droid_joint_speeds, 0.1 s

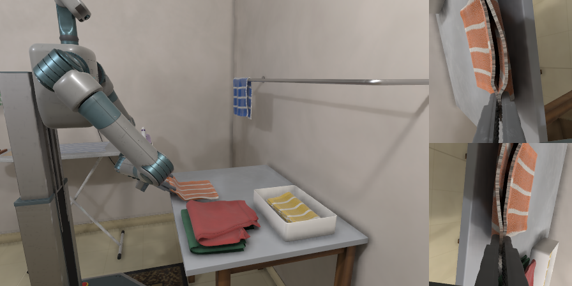R joints 42 7 -118 108 -17 -108 24, 421 35 861, 83 0 -56, 56 0 83, 6. L joints 21 47 -93 123 -38 -81 10, 422 214 860, 83 1 -56, -56 0 -83, 6. Torso joints 892. Base. Camera 341 -1169 1392, 23 94 -24, 97 -24 0

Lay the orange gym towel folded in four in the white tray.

[0.29, 0.11, 0.32, 0.27, 0.47, 0.11, -0.17, 0.96, 0.37, 0.07, 0.15, 0.31, 0.72, -0.09, -0.31, 0.96, 0.002, 0.000, 0.000, 0.00]
